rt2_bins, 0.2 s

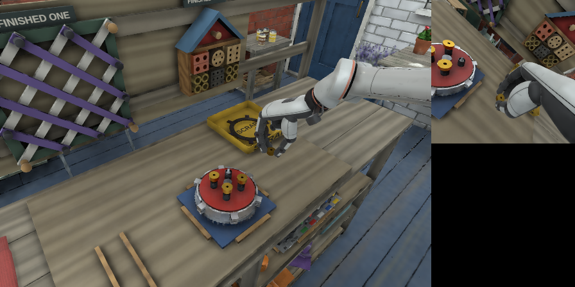R 592 -138 109, 0 0 -100, 99 16 0, 15, tips 21 47 176, 34 85 178, 9 83 178, -15 61 80, -31 60 72. Base. Camera 238 390 614, 59 -51 -63, -63 -77 3

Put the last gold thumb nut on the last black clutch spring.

0 129 152 150 129 127 156 254 128 128 128 128 128 128 128 128 128 128 128 128 128 128 128 128 128 128
